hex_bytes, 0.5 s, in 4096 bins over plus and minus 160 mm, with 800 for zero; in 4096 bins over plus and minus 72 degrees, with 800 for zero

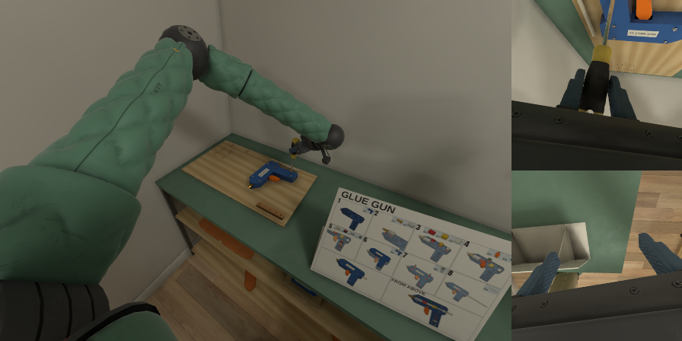R 719 312 272, 0 100 0, 94 0 -34, 110. L 173 475 703, -40 66 64, -85 1 -53, 33. Base. Head 20 40. Camera 1480, 0 65 76, 100 1 0

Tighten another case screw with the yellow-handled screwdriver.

7FE8017FF8008008000007D280E7FF800800800D4F800800800800800
